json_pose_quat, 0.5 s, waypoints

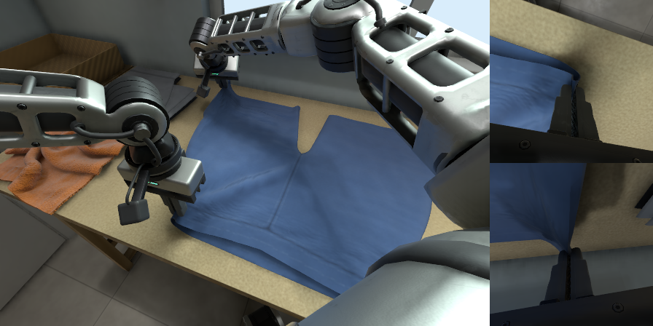R 699 -262 62, 50 -33 -80, 55 83 0, 2. L 353 -23 45, 0 0 -100, 68 73 0, 3. Base. Head -27 48. Camera 110 -36 402, 60 -30 -74, -45 -89 0
{"right": {"position": [0.699, -0.262, 0.062], "rotation": [0.304, 0.273, 0.908, -0.091], "gripper": 0.002}, "left": {"position": [0.353, -0.023, 0.045], "rotation": [0.002, 0.365, 0.931, 0.000], "gripper": 0.003}, "base": [0.000, 0.000, 0.000], "head": [-0.470, 0.839]}

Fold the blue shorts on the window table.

{"right": {"position": [0.673, -0.269, 0.117], "rotation": [0.303, 0.282, 0.905, -0.093]}, "left": {"position": [0.331, -0.031, 0.082], "rotation": [0.001, 0.337, 0.942, 0.000], "gripper": 0.002}}
